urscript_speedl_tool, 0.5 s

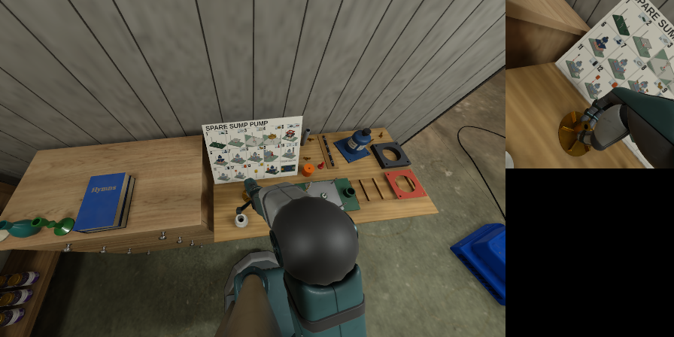R -12 754 272, 0 100 0, -27 0 96, 14, tips 15 30 124, 24 59 126, 6 58 125. Base. Head 83 62. Camera 1635, 0 88 47, 100 0 0

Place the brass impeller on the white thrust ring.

speedl(in_tool([-0.003, -0.001, -0.024, 0.00, 0.00, 0.01]), a=5)
rq_move(255)
set_thumb([0.001, 0.002, -0.001])
set_index([-0.001, -0.003, -0.002])
set_middle([0.000, 0.000, 0.000])
set_base([0.000, 0.000, 0.000])
set_head([0.00, 0.00])
